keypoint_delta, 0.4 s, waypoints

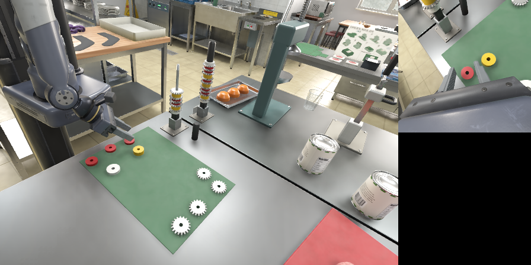R -189 470 578, 65 71 28, 40 0 -92, 45. Base. Camera 512, 7 61 79, 99 -11 0

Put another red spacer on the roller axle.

R500525500 B500500500
